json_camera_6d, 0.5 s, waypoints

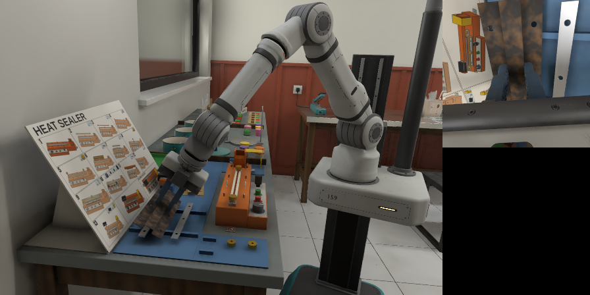R -141 138 789, -52 81 28, 85 53 5, 22. Base. Camera 1201, 3 -96 -27
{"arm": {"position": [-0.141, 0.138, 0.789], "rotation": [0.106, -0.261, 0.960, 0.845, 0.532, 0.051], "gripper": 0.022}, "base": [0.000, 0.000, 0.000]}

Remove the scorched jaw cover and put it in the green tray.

{"arm": {"position": [-0.145, 0.124, 0.801], "rotation": [0.117, -0.266, 0.957, 0.972, 0.227, -0.056], "gripper": 0.000}, "base": [0.000, 0.000, 0.000]}
